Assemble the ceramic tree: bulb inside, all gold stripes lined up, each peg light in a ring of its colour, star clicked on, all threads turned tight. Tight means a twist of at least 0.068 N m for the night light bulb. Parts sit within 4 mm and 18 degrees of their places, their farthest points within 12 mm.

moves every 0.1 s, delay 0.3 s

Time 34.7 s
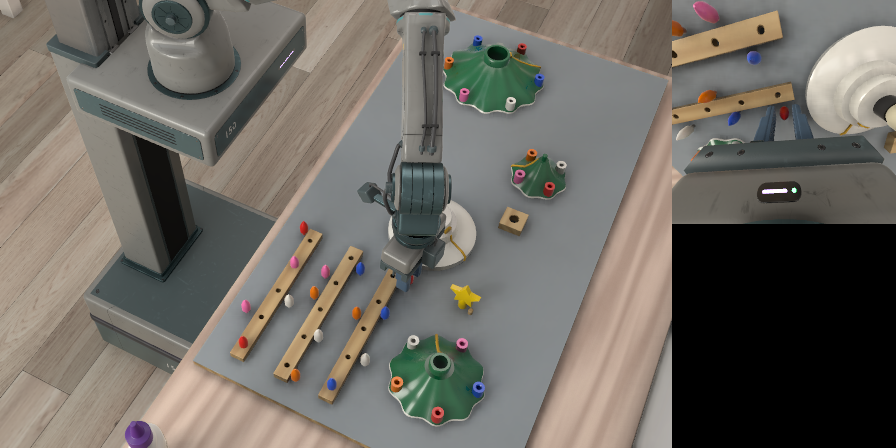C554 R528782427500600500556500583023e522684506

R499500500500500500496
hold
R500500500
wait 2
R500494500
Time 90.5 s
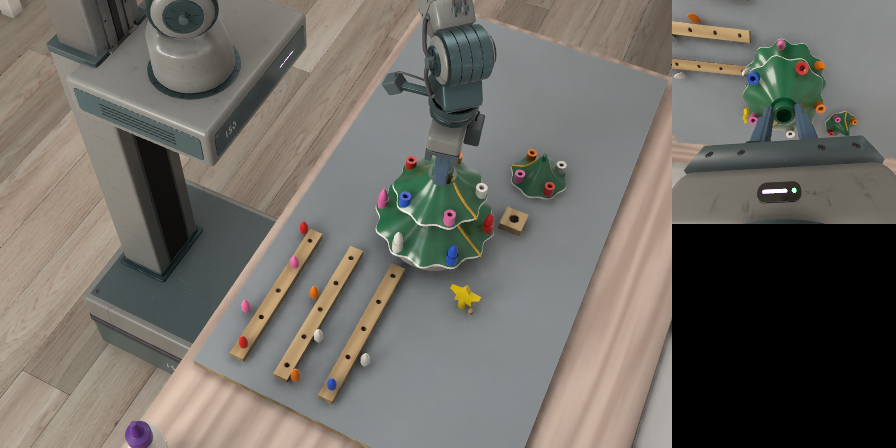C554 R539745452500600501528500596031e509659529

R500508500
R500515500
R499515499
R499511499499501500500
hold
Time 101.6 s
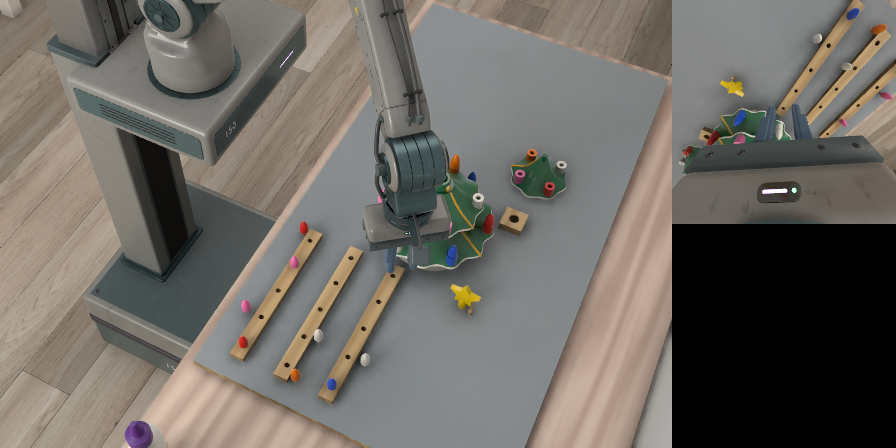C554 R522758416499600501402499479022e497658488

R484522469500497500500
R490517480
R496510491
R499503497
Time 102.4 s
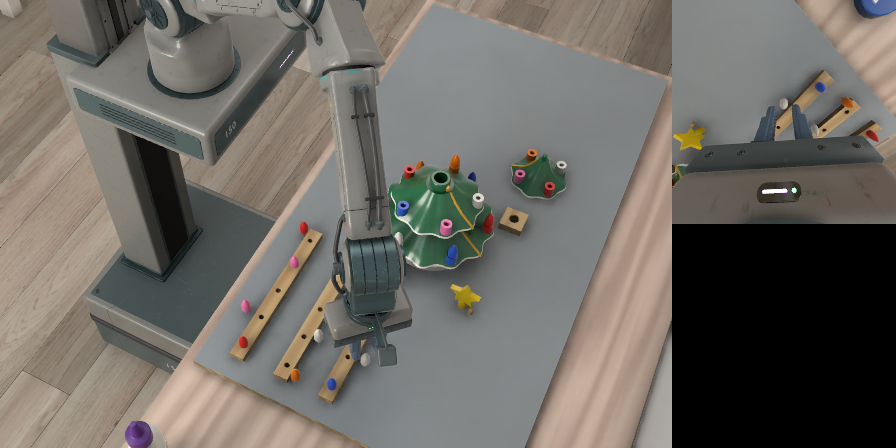C554 R510774392500600501405500469022e494673467

R500514501500499500500
R500519501
R500517500
R500511500
hold
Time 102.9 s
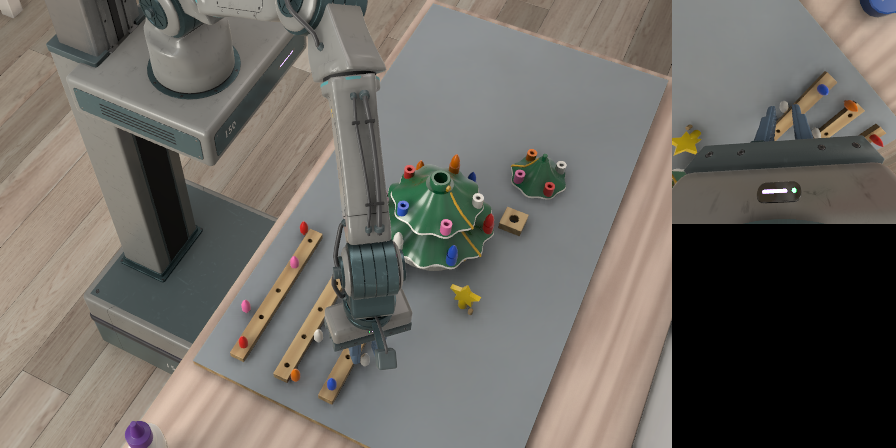C554 R510778392499600501405500469022e495675466

hold
R499500500499500500486
hold
R500500500500500500500
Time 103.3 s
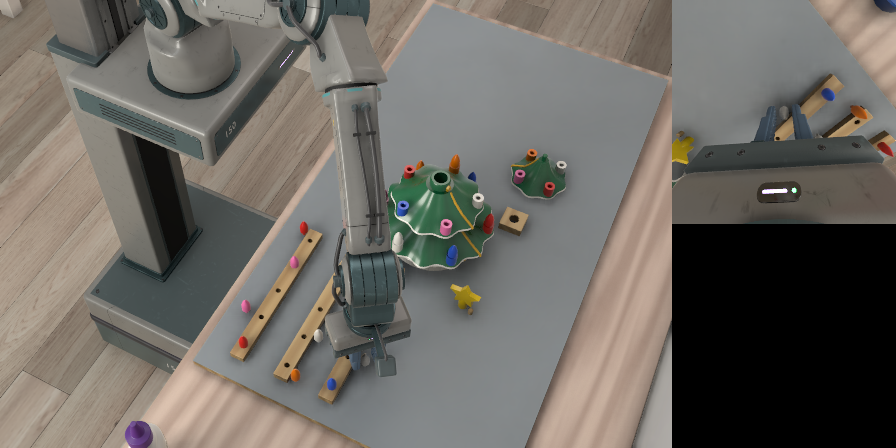C554 R510782392499600501405500469022e495677465

hold
hold
hold
R500493500e502498503
R502486501e501494506
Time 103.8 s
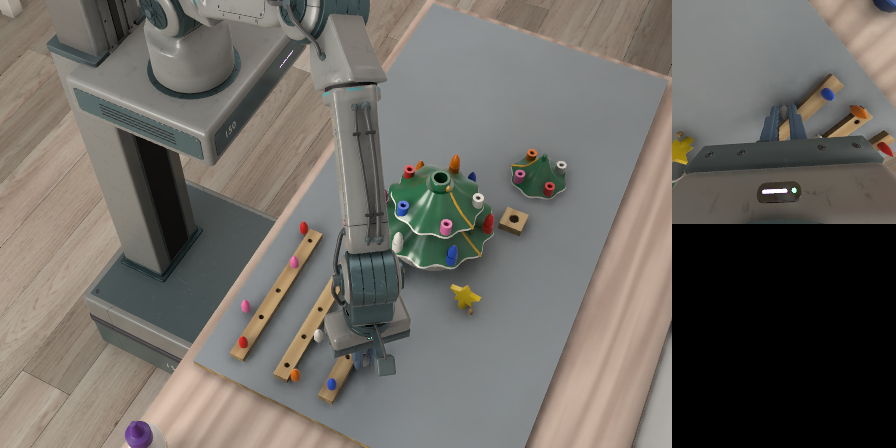C554 R510782392499600501405500469013e495677465

R508478509500499500500e502487513
R515472518500498500500
R523471527500496500500
R529473533500494500500
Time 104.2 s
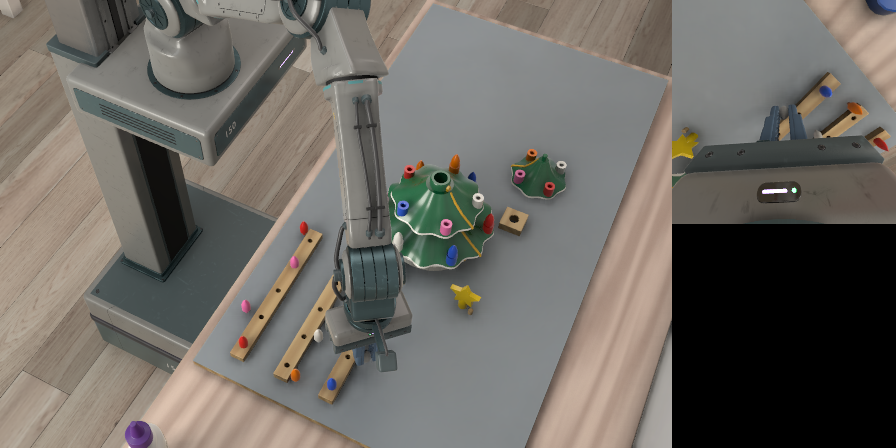C554 R511778393500600500405500469013e496676466

R531474535500492500500
R531474536501490500500
R531476536501489500500
R531477537500488501500
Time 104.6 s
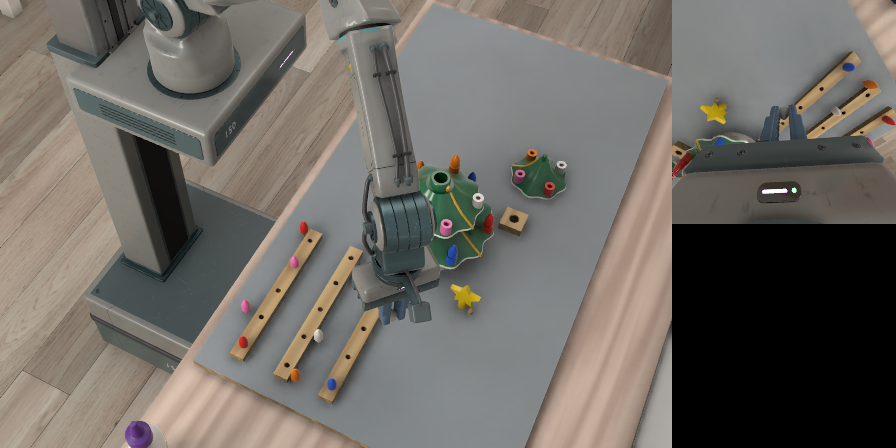C554 R521766405500600500408500462013e497667477

R531478539500488500500
R530479539500489500500e502487528
R529481540500490500500e503490527
R529483541501490500500e501491526
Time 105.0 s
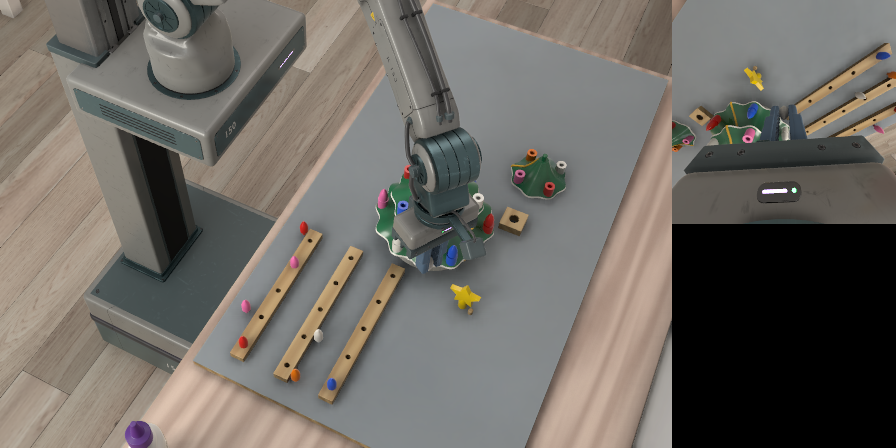C554 R535756421499600500415499447013e498659489

R527485541501492500500
R524489538500494500500
R518496528500496500500
R511501517
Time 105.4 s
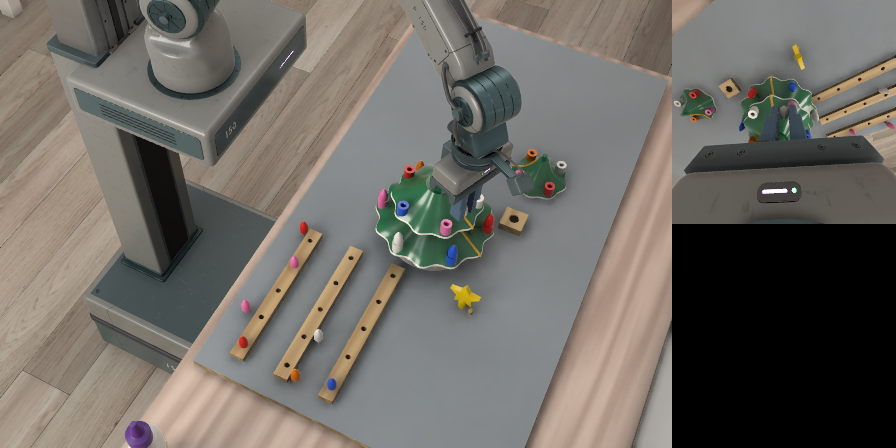C554 R547748438500600500425500434013e499654501

R505503507
hold
hold
hold
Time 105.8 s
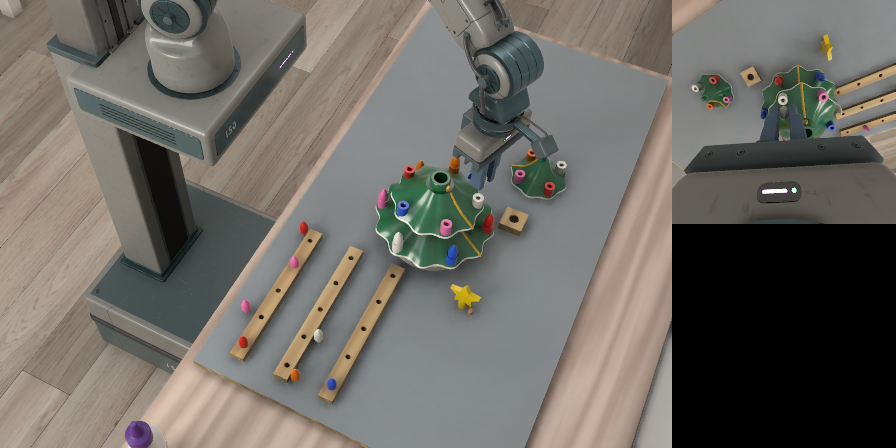C554 R554746449499600500428500431013e499652507

hold
hold
R500500499
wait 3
R500507500
R500515500
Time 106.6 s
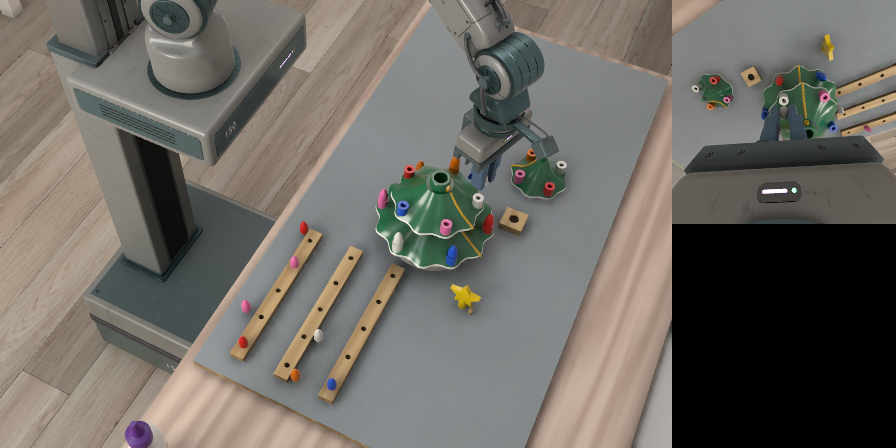C554 R554747449499600500428500431013e500652507

R500518499
R500516500
R499513500
R499509500
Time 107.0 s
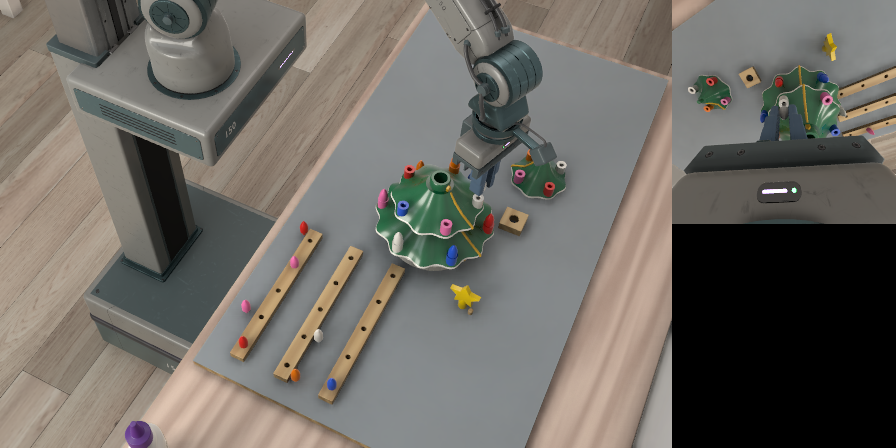C554 R554751449499600500428500431013e501653507

R500505500
R500501500
hold
hold
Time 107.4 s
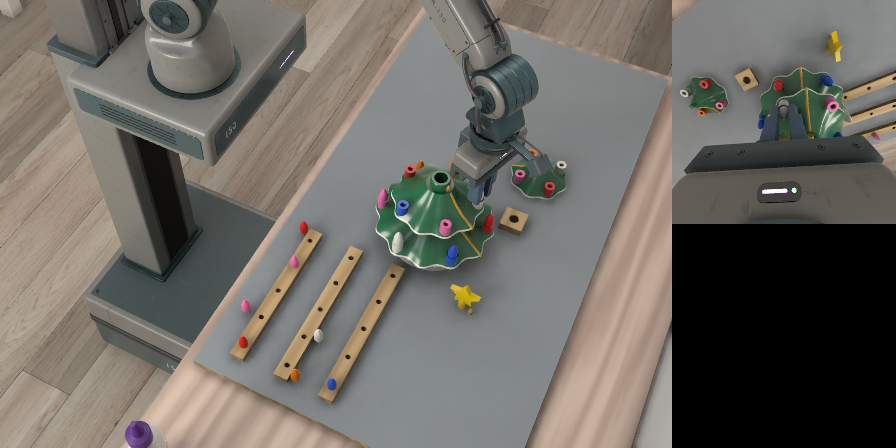C554 R554756449499600500428500431013e502655506

R500500500500500500510
hold
hold
hold
hold
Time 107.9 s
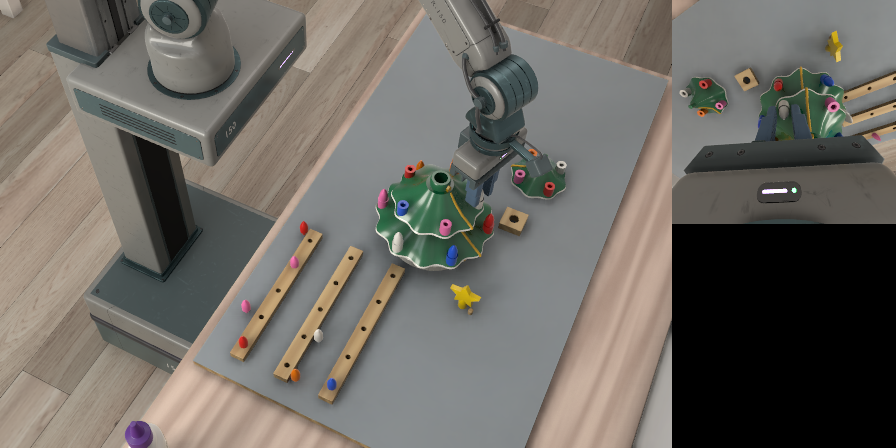C554 R554756449499600500428500431023e502655506

R500499500
R500497500
R500490500
R498482500
R490477500
R479477500
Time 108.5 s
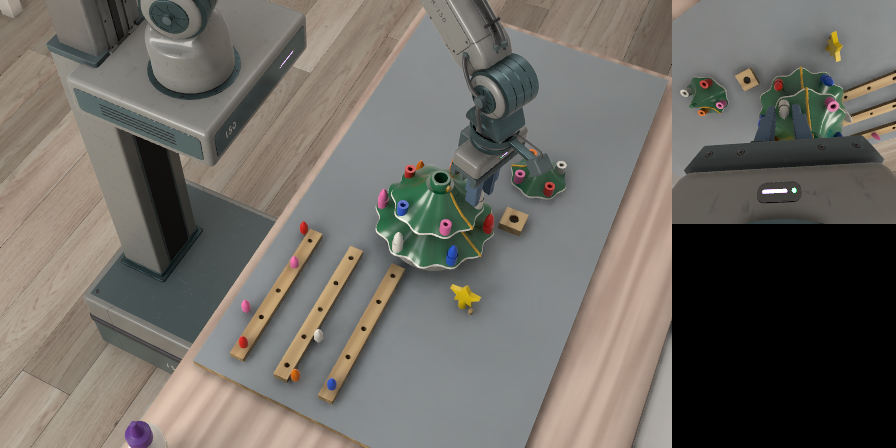C554 R554754449499600500428500431023e502655506

R464482500500499500500
R452489500
R446498501500498500500
R446506502e474482504
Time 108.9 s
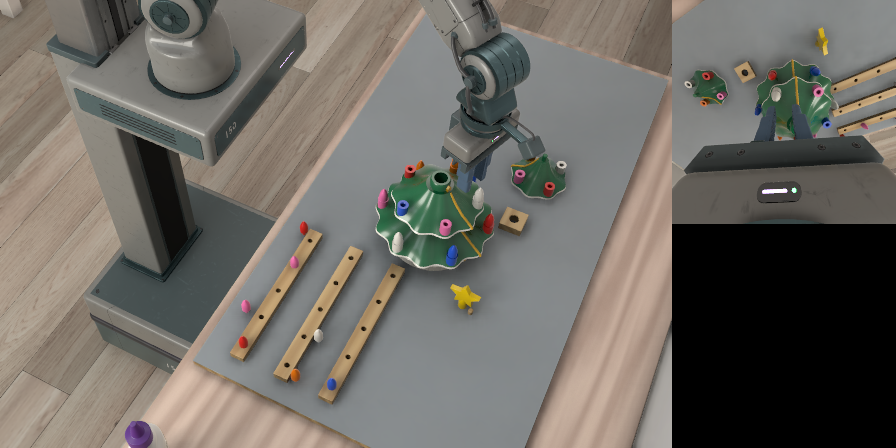C554 R548746449500600500428500431023e497650508

R448514502500498501500
R451521503500498501500
R452526503500498500500
R454529502500498500500
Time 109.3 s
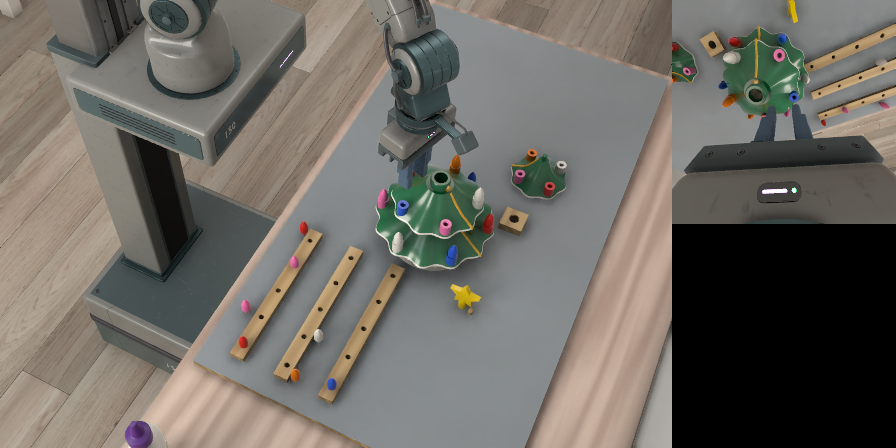C554 R525746449500600500429500429023e484640509

R456532503500498501500
R458533503500498501500
R460533502
R464530502500499500500
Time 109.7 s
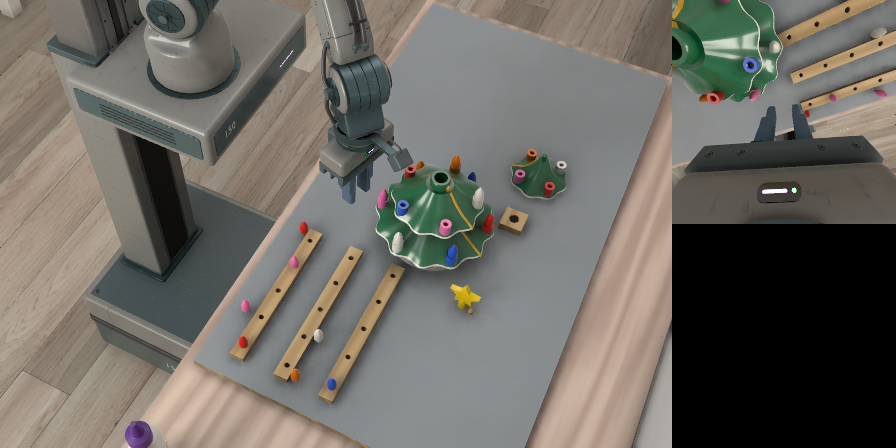C554 R505758450500600500432500427023e477637507

R475524502
R486516501
R494508500
hold
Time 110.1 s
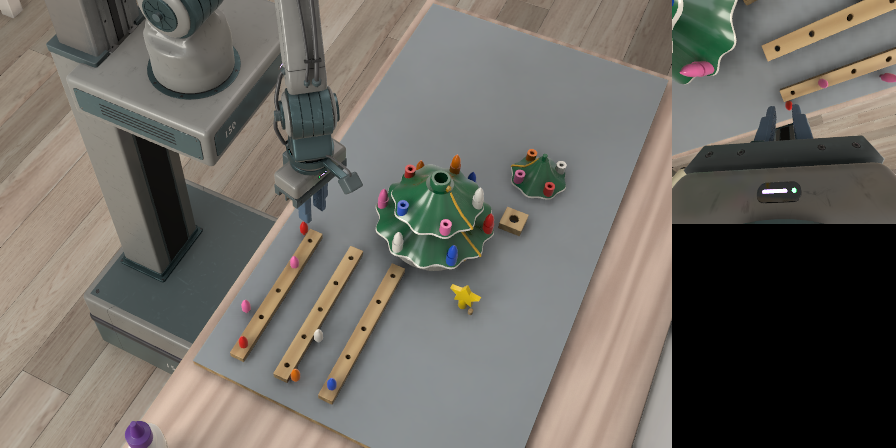C554 R488771451500600500433500425023e476639499

hold
hold
R500510500
R500519501501500500500
R500519501
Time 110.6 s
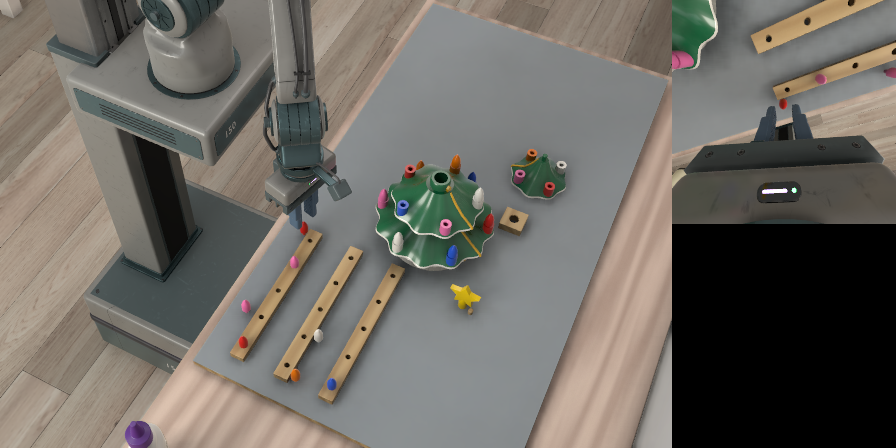C554 R486774452500600500433500425023e476640495

R500514500
R499507500
R500502500
hold
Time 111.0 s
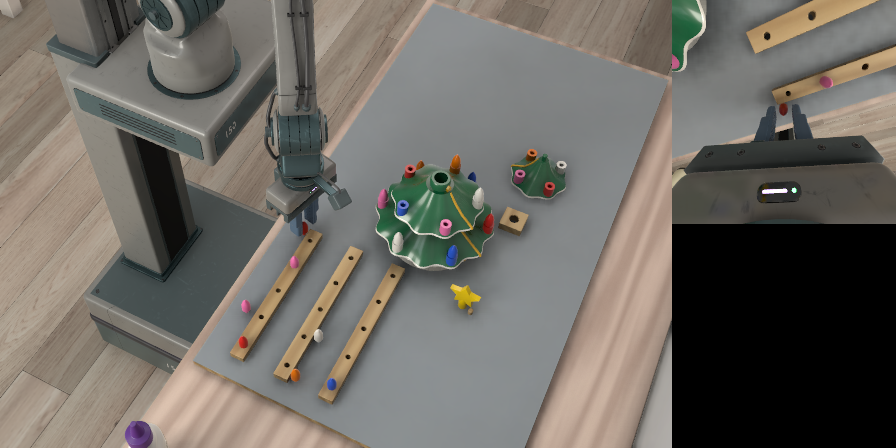C554 R486780452499600501433501425023e478643491

R500500500500500500486
hold
hold
hold
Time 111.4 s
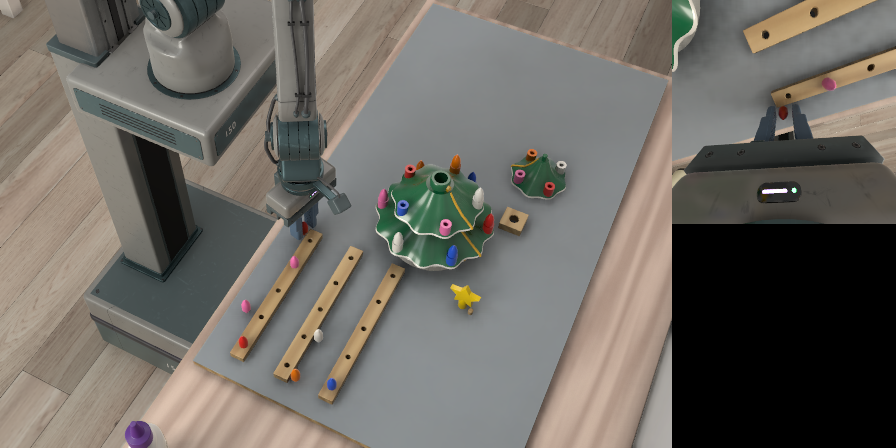C554 R486782452500600501433501425023e479644489

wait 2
R500494500
R502486500
R509477503
R518471505e499488530
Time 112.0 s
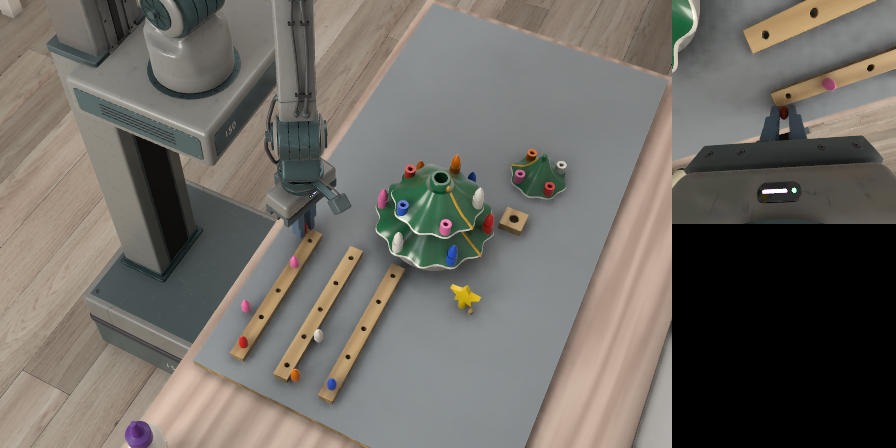C554 R486782452499600501433501425012e479644489

R529469508e501490533
R538469510500499500500e501492531
R541470510
R542470511500499500500
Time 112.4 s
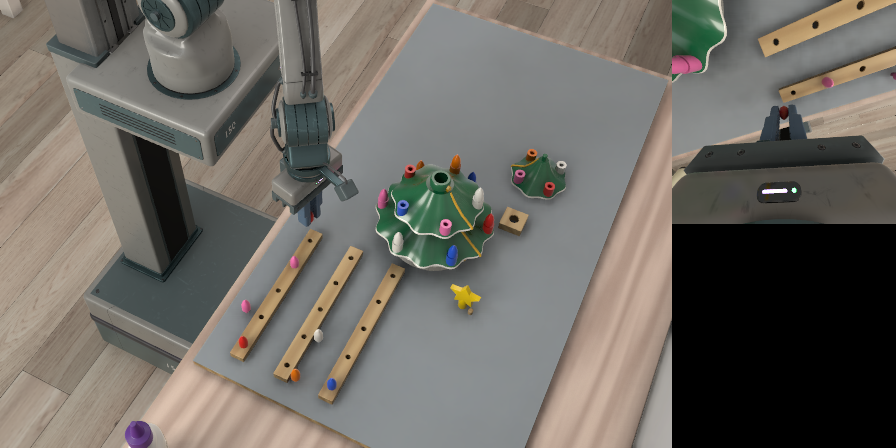C554 R490773453500600501433501425012e478640497

R542470511
R542470511500499500500
R540472510
R536476509
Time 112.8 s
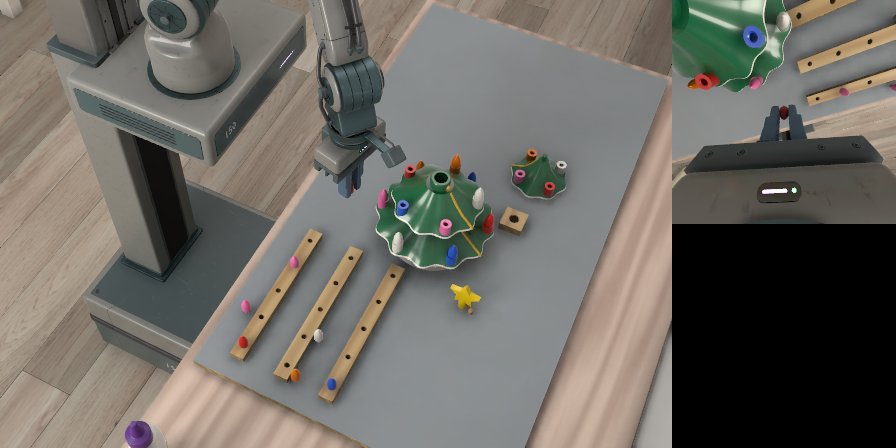C554 R507760457499600501434500425012e478637509

R527485507
R517494505
hold
R502500500
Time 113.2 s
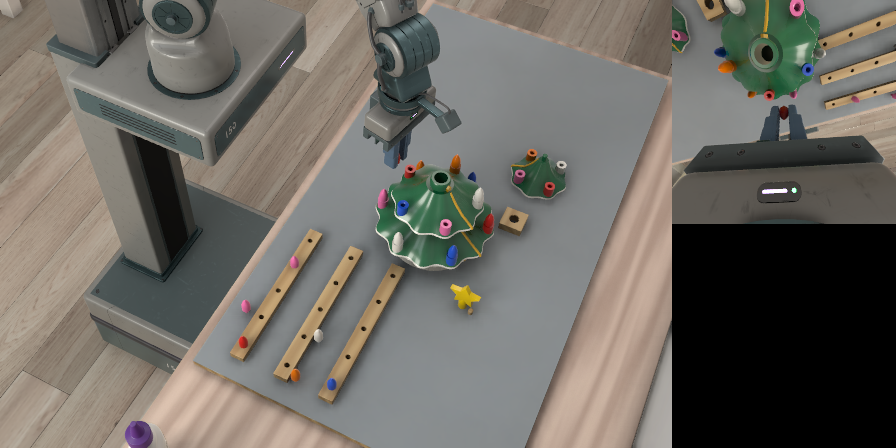C554 R524748462499600501435500424012e479637515

R500500500
hold
R500502500
R500508500
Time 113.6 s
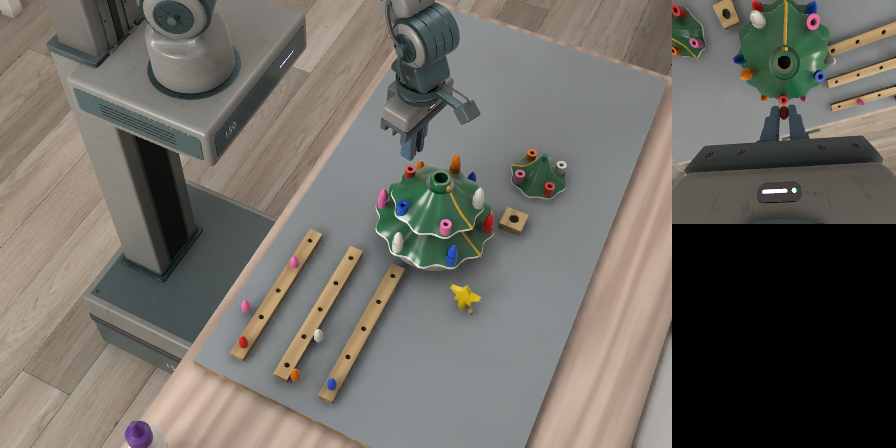C554 R528746463499600501435500424012e480637516

R500515500
R500517501
R500516501
R500513500
R500510499
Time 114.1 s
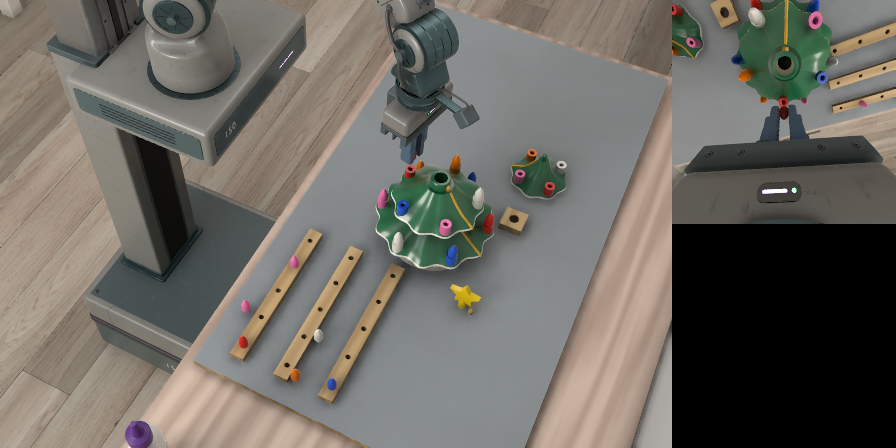C554 R528751463499600501435500424012e483639515

hold
hold
hold
R500500500
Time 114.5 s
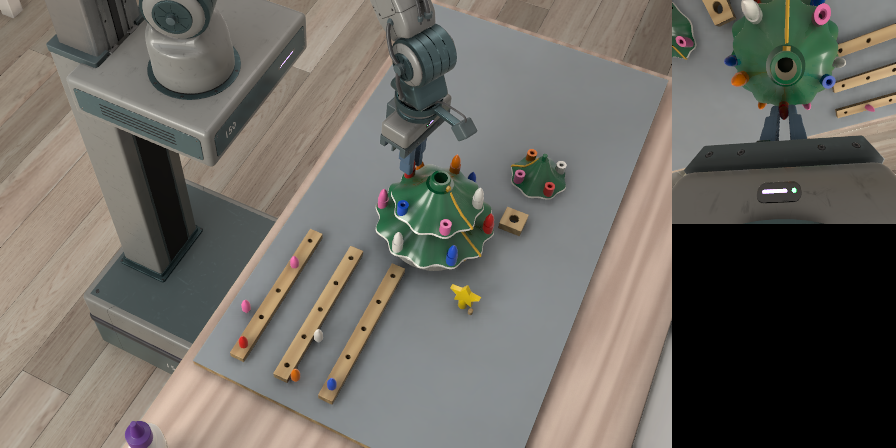C554 R528756463499600501435500424012e485640514

R500500500500500500510
hold
hold
R500499500
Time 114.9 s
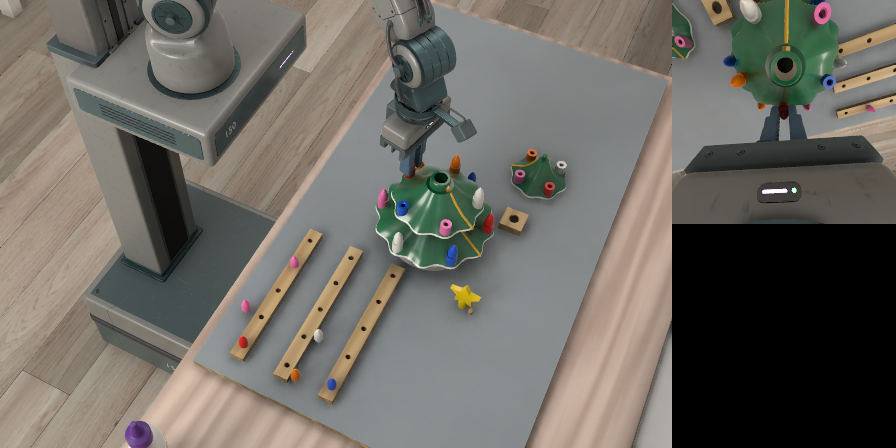C554 R528756463499600501435500424012e485640514

R500497500
R500491500
R499485499
R494481496
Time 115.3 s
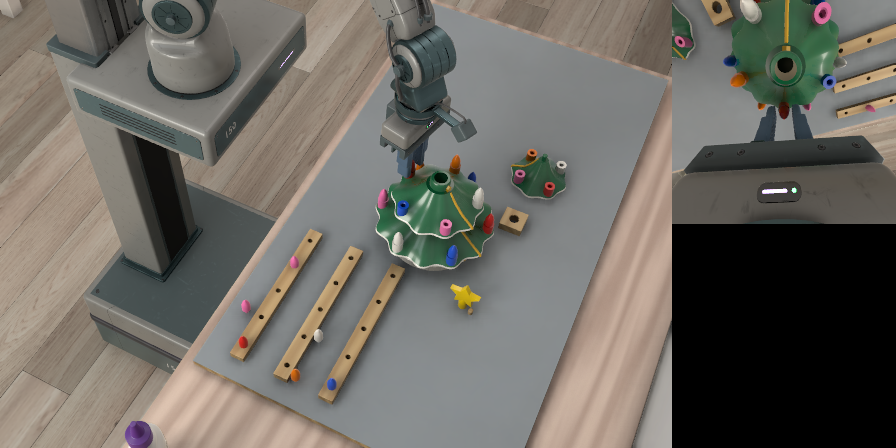C554 R528756463499600501435500424022e485640514

R487482492
R475491484
R464502477
R459512473
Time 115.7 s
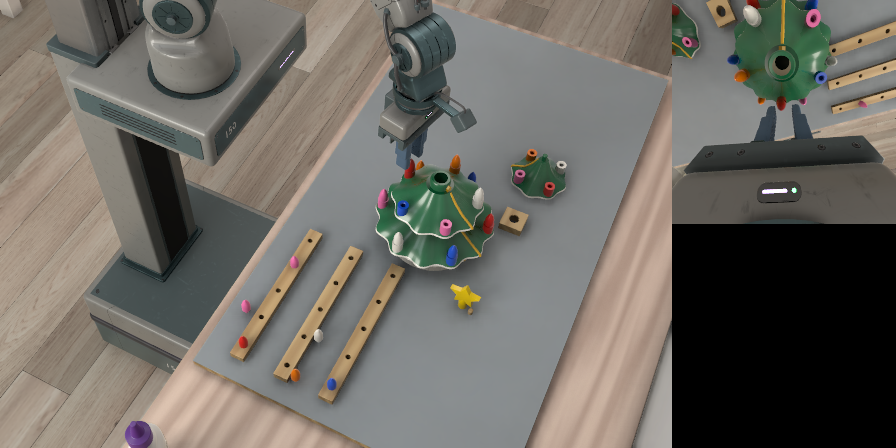C554 R526748461499600501435500424022e480637515

R459520474500501500500e500502484
R460525476
R461527476
R461528476499501500500
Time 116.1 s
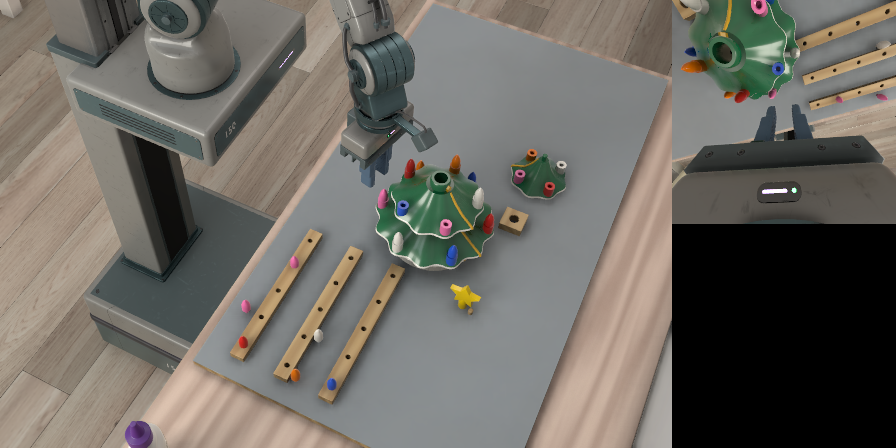C554 R512751452500600501435500424022e476636510

R462529477
R465528479
R469527481
R478521487
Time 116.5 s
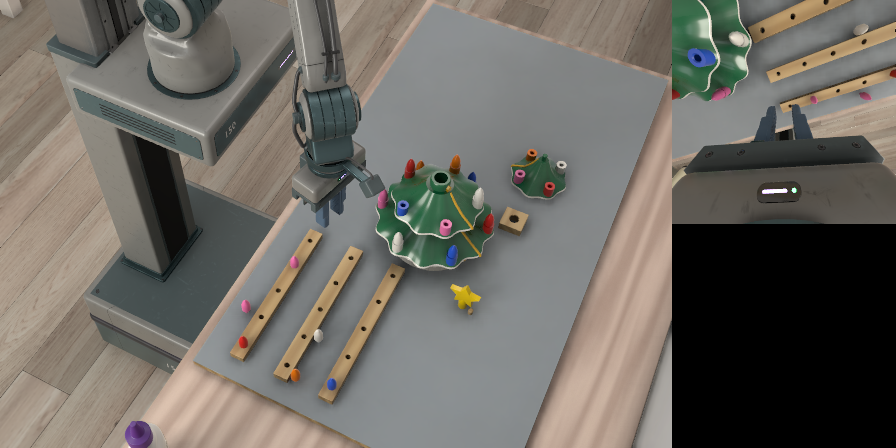C554 R495763442500600500434500425022e478639500

R488514493500501500500
R496507498
R499502499500500500500
hold
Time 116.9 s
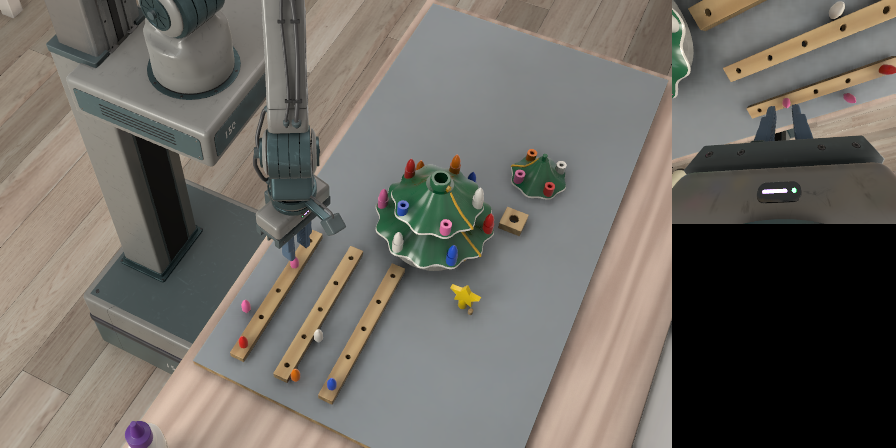C554 R483774435500600501433500425022e478644487

hold
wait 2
R500509500
R500518500
R500519500
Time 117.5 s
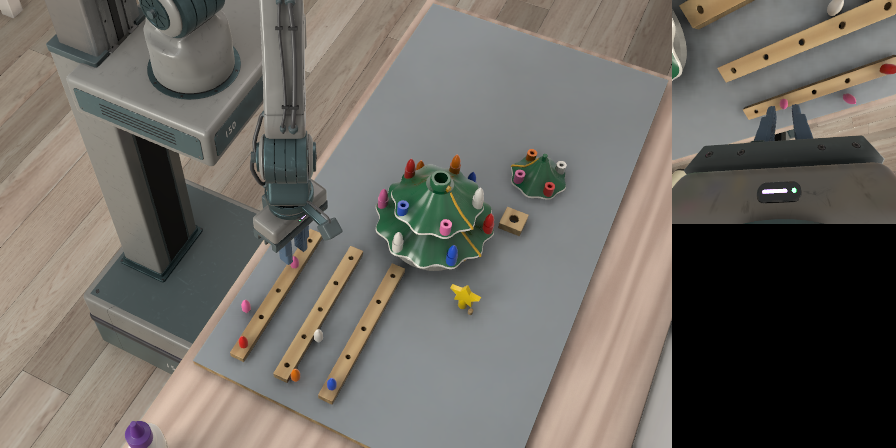C554 R483774435500600501434500425022e478645486

R500514500
R500508501
hold
hold
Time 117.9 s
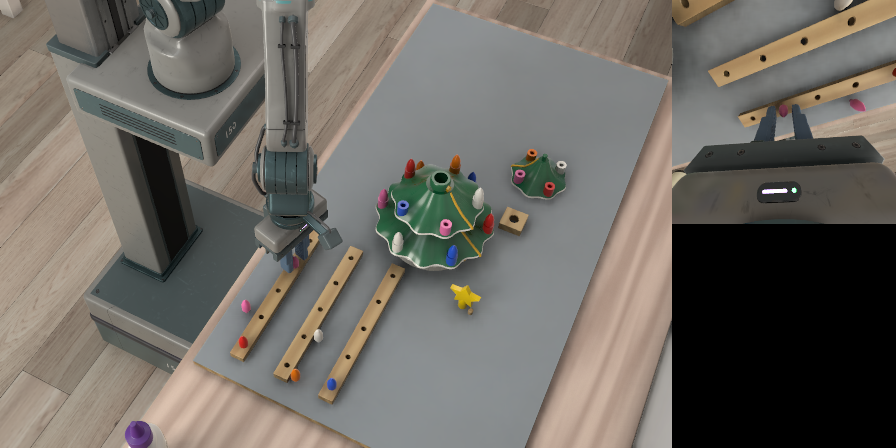C554 R483781435500600501433500425022e479648482

R500499500500500500486
hold
hold
hold
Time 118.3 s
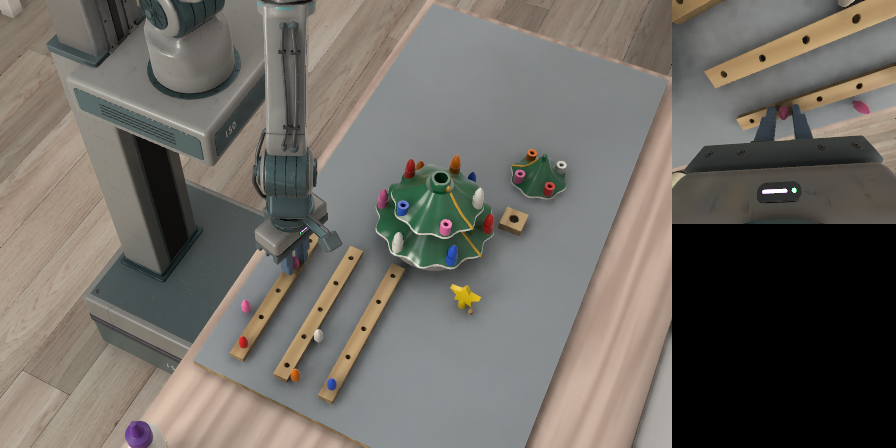C554 R483782435500600501433500425022e480649481

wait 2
R500494500
R502487500
R511478500
R522473500e507491524
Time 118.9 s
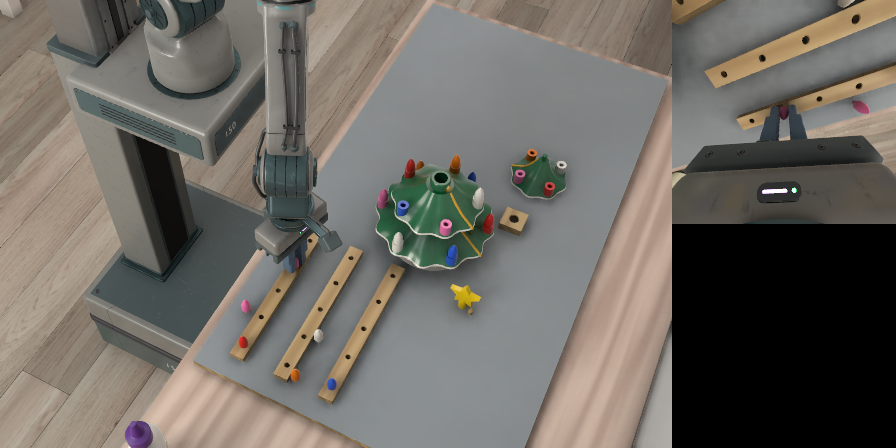C554 R483782435500600501433500425013e480649481

R534472501500501500500
R542474502500502500500
R546475502500502500500
R547476501500502500500
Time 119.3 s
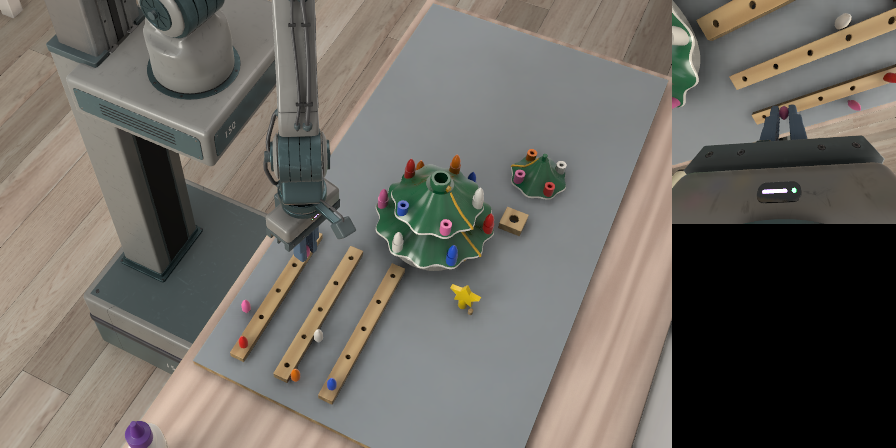C554 R492770435500600501433500426013e481645491

R547476501500502500500
R547476502500502500500
R547475502500503500500
R546476501
